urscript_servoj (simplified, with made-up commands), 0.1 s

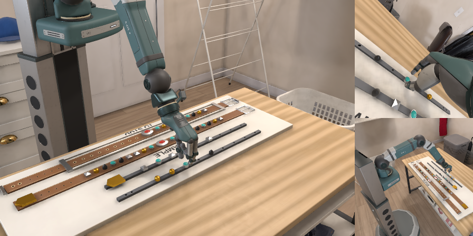R joints 20 69 78 -4 0, 698 -216 773, 1 -1 -100, 94 -34 1, 15, tips 15 26 125, 15 67 126, 6 43 74. Torso joints 682. Base. Camera 1165 -978 1382, -48 74 -47, 84 55 0
servoj([0.3483, 1.1958, 1.3591, -0.0729, -0.0027])
rq_move(216)
set_thumb([0.015, 0.026, 0.125])
set_index([0.015, 0.067, 0.126])
set_middle([0.006, 0.043, 0.074])
set_torso([0.682])
set_base([0.000, 0.000, 0.0000])

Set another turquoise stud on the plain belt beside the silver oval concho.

servoj([0.3486, 1.2025, 1.3538, -0.0745, -0.0032])
rq_move(217)
set_thumb([0.015, 0.027, 0.124])
set_index([0.015, 0.068, 0.126])
set_middle([0.006, 0.044, 0.074])
